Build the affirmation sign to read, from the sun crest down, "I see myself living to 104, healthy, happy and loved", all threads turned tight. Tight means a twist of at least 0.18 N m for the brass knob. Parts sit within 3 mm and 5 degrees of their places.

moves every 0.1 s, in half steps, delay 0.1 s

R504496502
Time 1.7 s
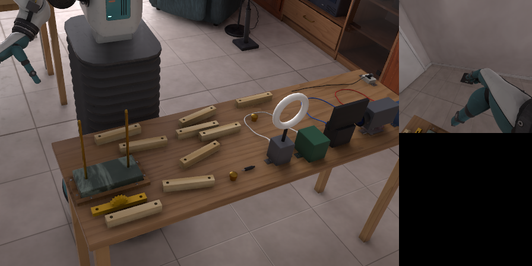C539 R390663489531575442412499452096t515488623i521606624m504606625r487607622l472604602e343587566

hold
Ri501500500r500489501l500498501
R504498502i502500500m501500500r500458494l502476507
Rm502500500r502436467l506446496
Rm502500500r503449447l507439468
Ri501500500r502476456l504462454
Rl502488463
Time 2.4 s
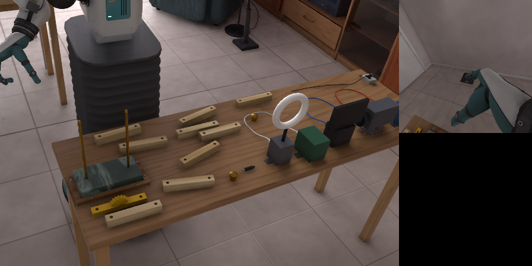C539 R390663489531575442412499452096t515488623i523606624m506606625r490540581l478542587e343587566

Rl500500483
Rr500501495l501500494
Rr500500498
R507500504500502496500r500500498
R512506504504502488500r500500499
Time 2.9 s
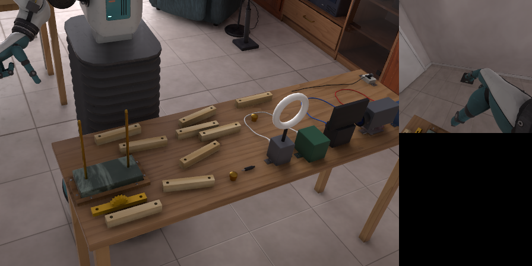C539 R390663489531575442412499452096t515488623i524605624m506606625r490540568l479539560e343587566

R520514506507504479500
R527520505508506471500
R535524507511508461500
R541524508513510453500
R549526510516514443500
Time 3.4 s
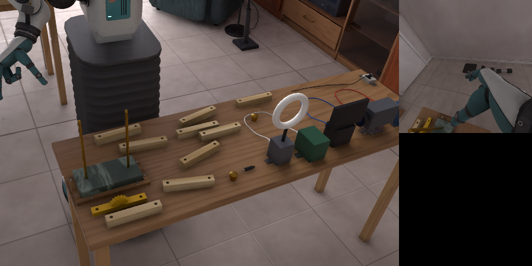C539 R395668490543571444412519456096t515488623i524605624m506606625r490540567l479539559e341590564

R556524509520518436500
R562520510523520429500
R568512508525522421500
R570504505528526415500
R568494499533530411500
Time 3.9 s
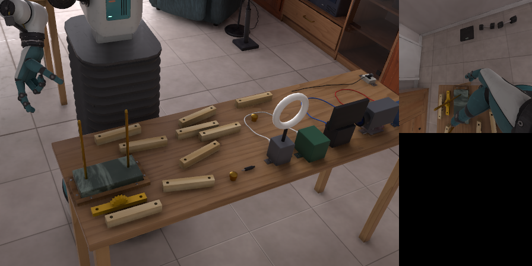C539 R411673492572543445439577480096t515488623i524605624m506606625r490540567l479539559e330610560

R566484494534534407500
R561476487539536403500
R551468479543538400500
R539462468546540398500
R526458459550544395500e490612502
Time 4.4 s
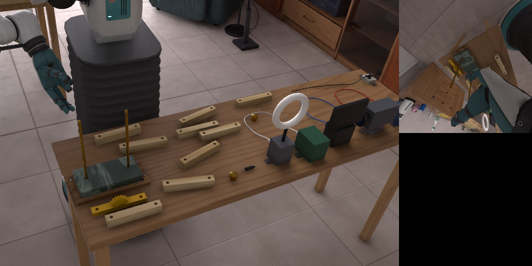C539 R425666488571503429516597520096t515488623i524605624m506606625r490540567l479539559e324635558

R509462453553544397500e497614505
R493468444556544396500
R475478440556544396500
R462492435556544396500
R450508436556542401500
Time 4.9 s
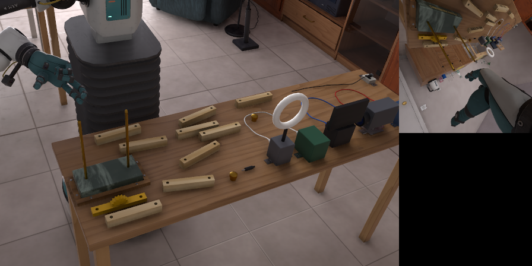C539 R423659475538494408586539533096t515488623i524605624m506606625r490540567l479539559e324657560

R445524438557542403500
R439540444556540410500
R438554450552538412500
R440568455550538416500
R446578465549536422500
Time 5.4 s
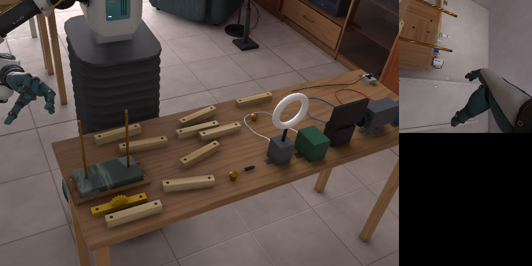C539 R407668460509524403588452496096t515488623i524605624m506606625r490540567l479539559e331681565

R451582472546534429500
R458584481542530436500
R468582488537528442500
R473578495533526449500
R480570499528522458500
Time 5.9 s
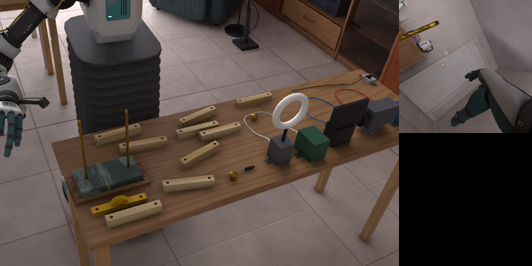C539 R394690453509556417540422452096t515488623i524605624m506606625r490540567l479539559e341698572

R485560503525518465500
R491546504520514474500
R494534503514510482500
R498518504507506490500
hold
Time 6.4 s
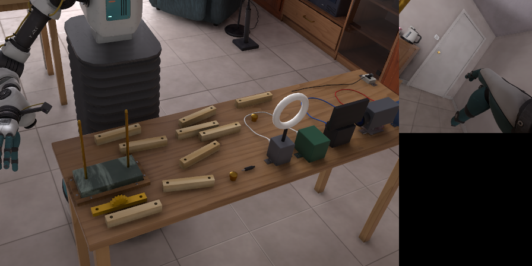C539 R391706454515568428509427432096t515488623i524605624m506606625r490540567l479539559e347705575

hold
R501496503500500500500
hold
hold
R507488495504504502500t500510501i500486501m500489500
R517478489507506504500t500512501i500485501m500488500
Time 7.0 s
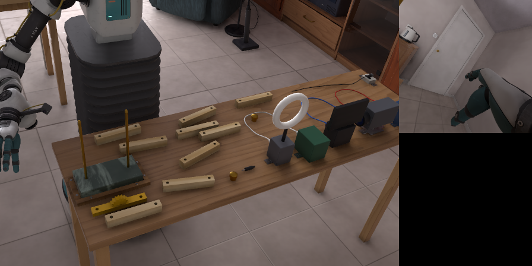C539 R390707454515569429507428431096t515488623i524605624m506606625r490540567l479539559e347705576

R538462479513510505500t500513501i500487500m500488500
R552452473520514506500t500512500i500489500m500488500
R568444463525518508500t500513500i500488500m500488500
R577444456528518512500t500512500i500488500m500488500
R584450451529518513500t500511500i500489500m500488500
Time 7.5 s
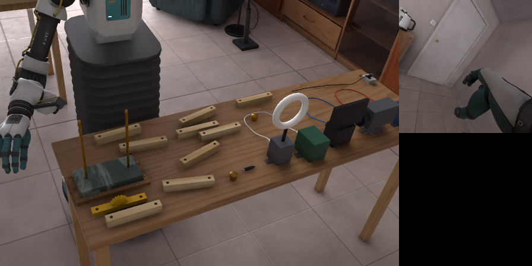C539 R401698447505579439501439421059t515509624i524581626m506585625r490540567l479539559e369712564

R587462450531516514500t500511500i500495500m500489500
R591476455532514512500i500496500m500495500
R595490459532514512500t500502500m500496500
R595508468533512510500r500500499
R593520476531508509500t500505499i500496499m500495499r500501498l500500499
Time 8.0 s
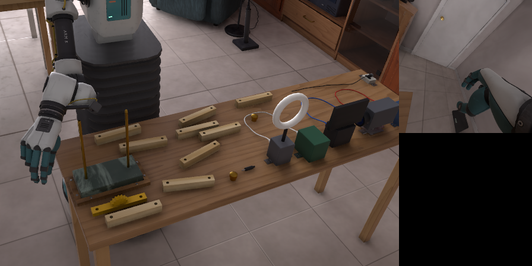C539 R426694435488594467495466406038t515520624i524573625m506573625r490540567l479539559e416697541

R586528486529506508500t500503500i500498500m500499500r500500499l500501500
R578532493528504508500t500501500i500501500m500501500
R556528500522502505500i500502500l500500501
R537520503514500503500
R518508505506500501500
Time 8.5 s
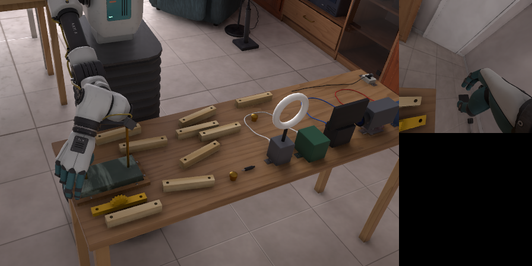C539 R442701434482598487493486401035t515522624i524572625m506572625r490540566l479539559e428684536

hold
R501496503
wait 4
R500494504
R500492504
hold
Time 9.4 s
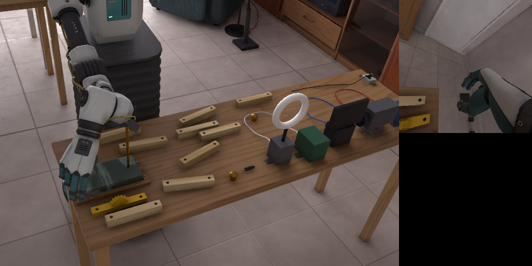C539 R443702434482598489493488401036t515521624i524572625m506573625r490540566l478539560e430682536

hold
hold
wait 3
B499501501
B499502502
B499502503
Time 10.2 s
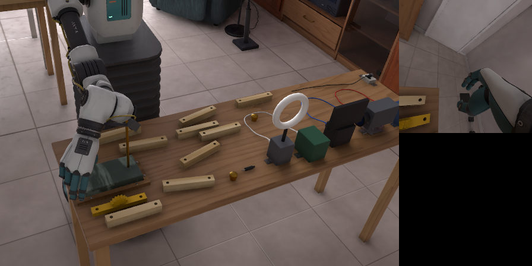C539 R443702434482598489494488401036t515521624i524572625m506573625r490540566l478539560e430682536

B499502503
R501498503 B498502504
B498502504
B498502504
B498503505
